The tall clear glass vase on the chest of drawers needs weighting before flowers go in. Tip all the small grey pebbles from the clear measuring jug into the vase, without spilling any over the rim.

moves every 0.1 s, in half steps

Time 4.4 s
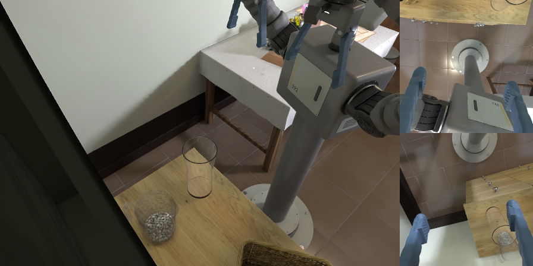C547 R535602449500600500557500418124e525571525 L568595392500600500443500582124e620570341

hold
R492504497499502498500
R479510491497508497500
R455522478495516494500
R430536465494526490500
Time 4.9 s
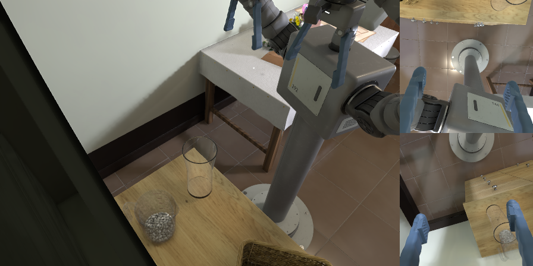C547 R531604447502600498552497415124e523573525 L568595392500600500443500582124e620570341

R410548454491534487500
R399558447488538484500
R396562444486540483500
R397566441486542483500
R399568441486542483500
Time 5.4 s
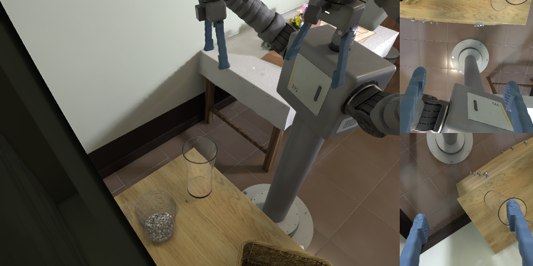C547 R511616436512599488526485405124e512584521 L568595392500600500443500582124e620570341

R402572439484544482500
R407574438484544482500
R412574438484544482500
R417576437483542483500
R422576438482542482500
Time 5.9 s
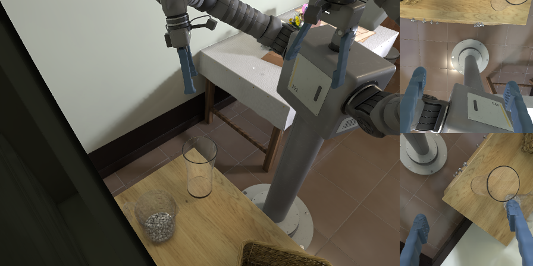C547 R492631424519594473494474404124e503599516 L568595392500600500443500582124e620570341

R427578436482542482500
R431578435483542480500
R437580436483542480500
R440582436483542480500
R444582438482542479500
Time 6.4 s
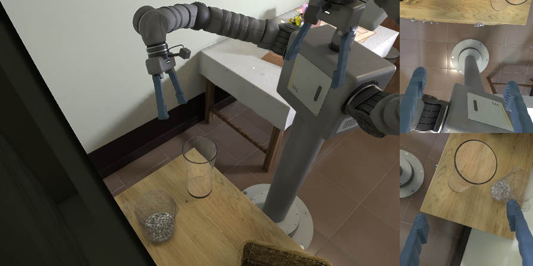C547 R480646412522588458466467412124e497615512 L568595392500600500443500582124e620570341

R449582438482542479500
R455582439482540479500
R459582437480540477500
R465582438480540477500
R468580438480540477500
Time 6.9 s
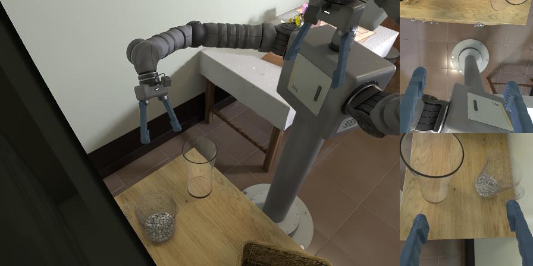C547 R470664398521577440435465433124e494632509 L568595392500600500443500582124e620570341

R472578440480540477500
R476578439482540476500
R480576440481540474500
R484574442482538473500
R487570445482538473500
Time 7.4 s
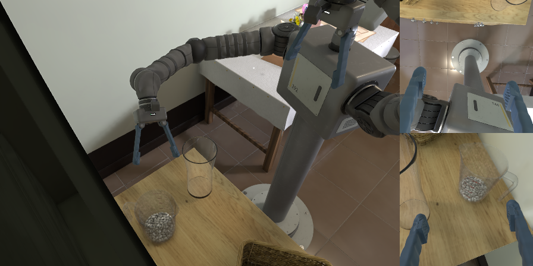C547 R466679386515566426414472457124e495649507 L568595392500600500443500582124e620570341

R491568447482538473500
R494562447484538472500
R497558450482536470500e519576486
R498550452484534469500e520570483
R499544456487534469500e521562485
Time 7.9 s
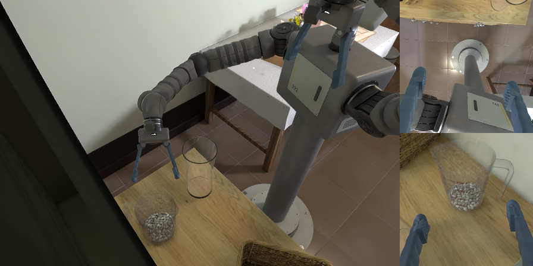C547 R465692375508554416402488483124e498663504 L568595392500600500443500582124e620570341

R498532464488530474500
R501522473492524478500
R500512484
R499506493496508493500
hold
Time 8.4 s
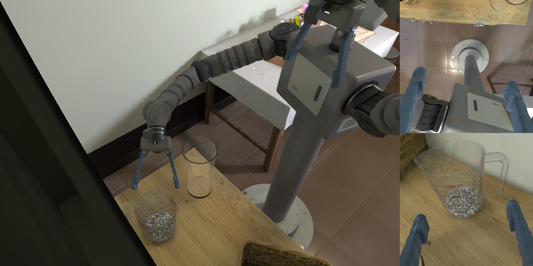C547 R465695371503550413400500496124e500670502 L568595392500600500443500582124e620570341

hold
R500500500500500500500
hold
R500500497
R507506486
R512516471
R519530449
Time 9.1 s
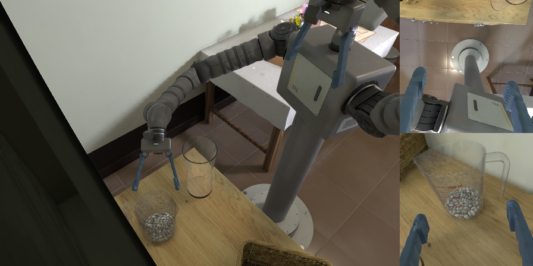C547 R465696369503549413400500497124e501671500 L568595392500600500443500582124e620570341

R521540429
R516546418
R509548413
R506544421
R504538434
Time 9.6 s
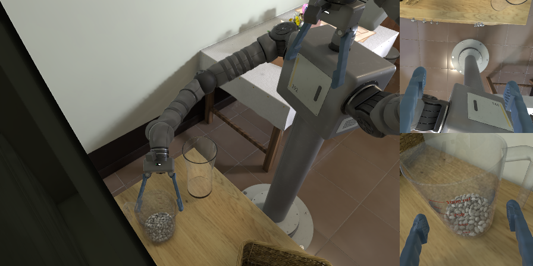C547 R468705354504549413400500496124e505673484 L568595392500600500443500582124e620570341

R502528453
R499518469
R498510483
R499504493
hold
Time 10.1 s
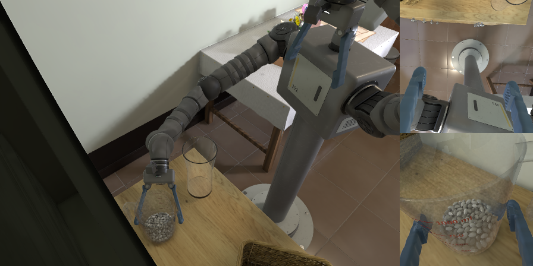C547 R468709347503549413400500497124e509673476 L568595392500600500443500582124e620570341

R502500499500500500460
R500500500500500500460
R500500500500500500460
R500500500500500500460
R500500500501500502490
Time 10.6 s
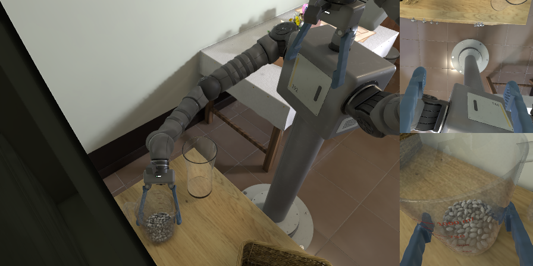C547 R469709347503549413400500497110e509673476 L568595392500600500443500582124e620570341

R500500500501500502490
R500500500500500500490
hold
hold
hold
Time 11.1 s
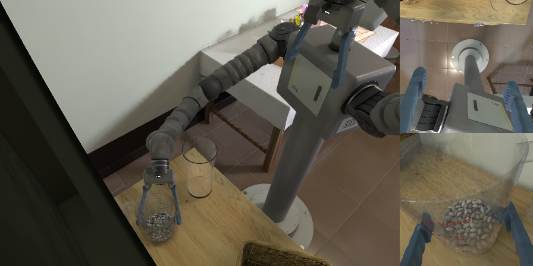C547 R469709347503549413400500497110e509673476 L568595392500600500443500582124e620570341

hold
hold
R500490500
R498478501
R494452508501498502500
R490426516500494506500
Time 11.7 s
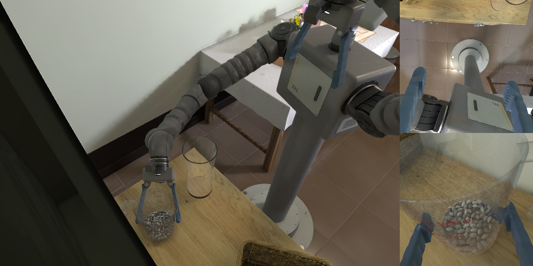C547 R468705348503550413400500496110e508672476 L568595392500600500443500582124e620570341

R482410528499488514500
R474404541500484524500
R470410545499480533500
R468420546497480537500
R471430543494480539500
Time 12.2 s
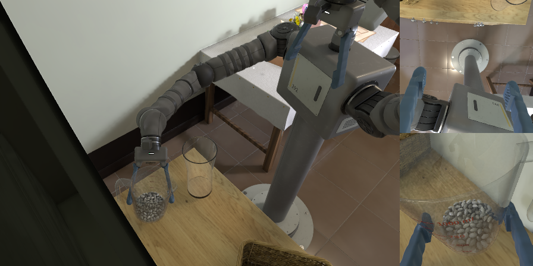C547 R463688355504550414403481485110e502663483 L568595392500600501443500582124e620571341

R471436543493480541500
R471438543493480541500
R473438542493480541500
R477440541491480539500
R479440540490482540500
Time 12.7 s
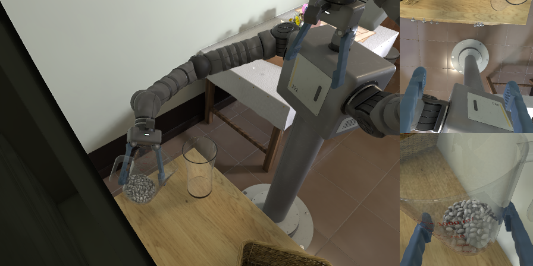C547 R458676363502547412414456474110e499658492 L568595392500600501443500582124e620571341

R482442537490482540500
R486442533488484542500
R492444528487488540500
R498448523486490539500
R503458516488494532500
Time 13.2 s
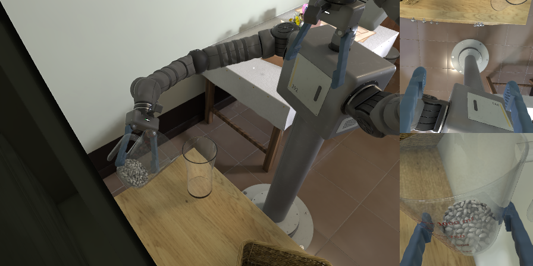C547 R455664370499539408435429471110e497657500 L568595392500600501443500582124e620571341

R505466509491496523500
R504480505
hold
hold
R500498500498500501500
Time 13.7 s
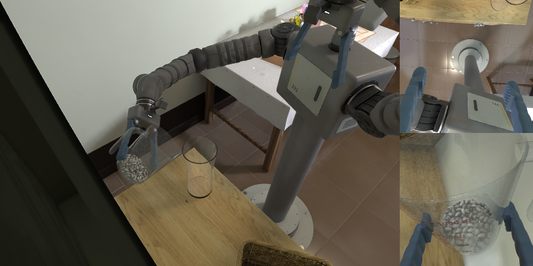C547 R456661371497536407441424472110e497658503 L568595392500600500443500582124e620571341

hold
hold
hold
hold
R503492503497500505500
R505484503495500512500
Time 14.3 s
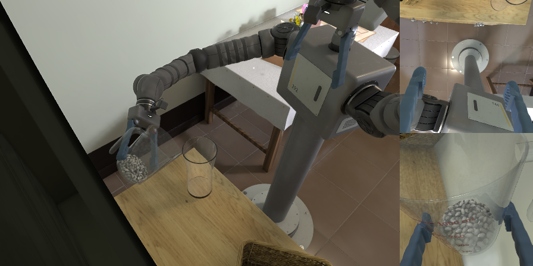C547 R456661371496536407442423473110e497658503 L568595392500600500443500582124e620570341

R511472506491500523500
R517460507489500533500
R523454509487498540500
R528450511485498544500
R530452511484498546500
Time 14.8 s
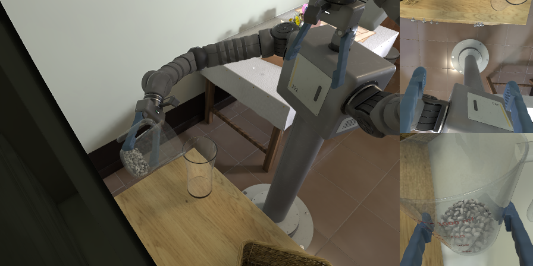C547 R459654372489527404461410479110e497659509 L568595392500600501443500582124e620571341

R533454511484498546500
R535458512484500546500
R536464514483500544500
R535470512483500541500
R533474511484498537500
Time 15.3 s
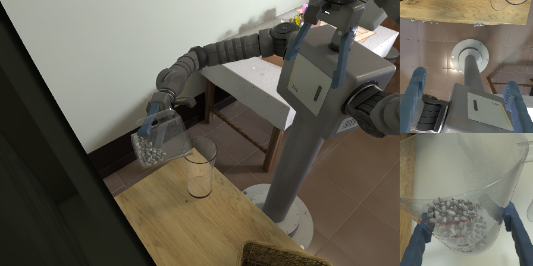C547 R466646375483512402491401490110e498663516 L568595392500600501443500582124e620571341

R529478509488498532500
R525482508489500528500
R522486507491500523500
R518488506493500519500
R515488505493500517500
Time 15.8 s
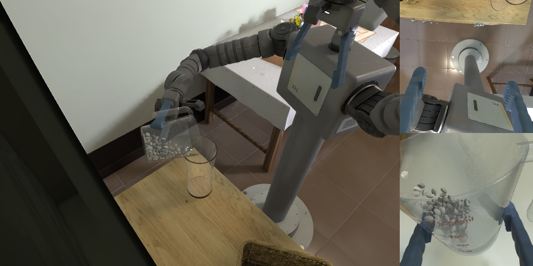C547 R471643376482501402511401497110e499667518 L568595392500600501443500582124e620571341

R515490505495500515500
R514490504495500515500
R514490504495500515500
R512490505493500514500
R512490505493500514500
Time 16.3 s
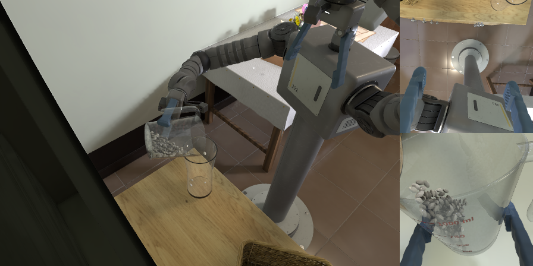C547 R474641377482496402522402500110e500670519 L568595392500600500443500582124e620570341

R512490505493500514500
R514490504495500515500
R514492504496500514500
R515492505496500514500
R515492505496500514500
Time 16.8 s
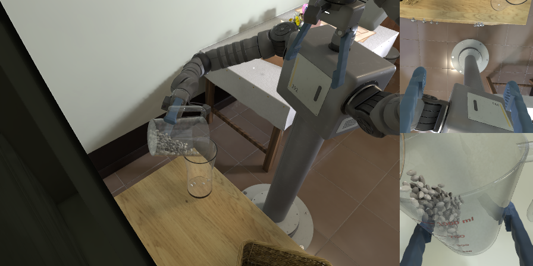C547 R476640378483490402532405504110e501673520 L568595392500600500443500582124e620570341

R515492505493500514500
R514492504493500514500
R515490505493500514500
R515488505495500515500
R518488506495500515500
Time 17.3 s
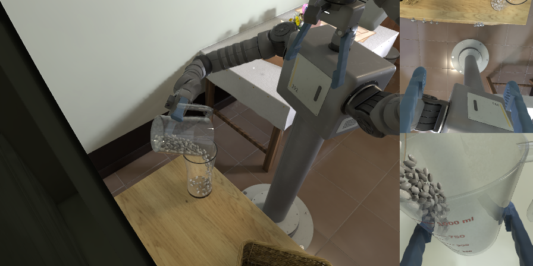C547 R479638379484485402541409508110e503676521 L568595392500600500443500582124e620570341

R518492506495500515500
R518492506495500515500
R515492505495500512500
R511494504496500511500
R507496502
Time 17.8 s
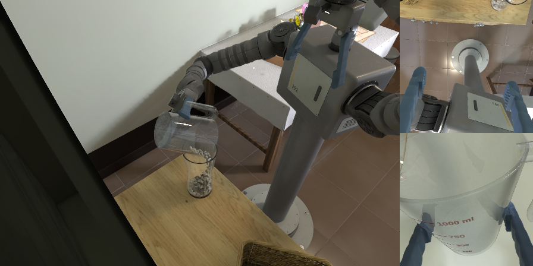C547 R483636380486480403550414511110e504678521 L568595392500600500443500582124e620570341

hold
R501500502
hold
hold
hold
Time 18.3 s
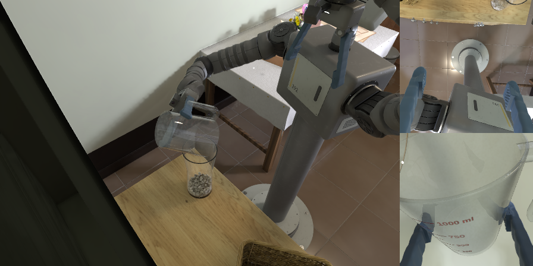C547 R483636381486479403552415511110e504678521 L568595392500600500443500582124e620570341

hold
hold
R495502497502500493500
R488506495505500488500
R474512491509500477500
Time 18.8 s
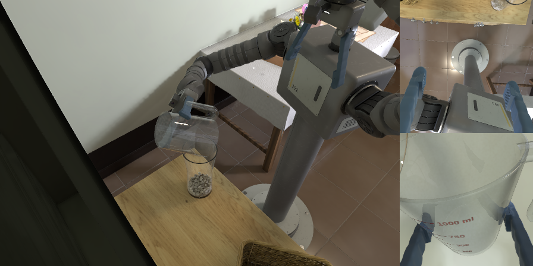C547 R482636380486480403549414510110e503678521 L568595392500600500443500582124e620570341

R463518487512500465500
R457522484516500457500
R454526484518500453500
R454524484516500452500
R456526485518500450500
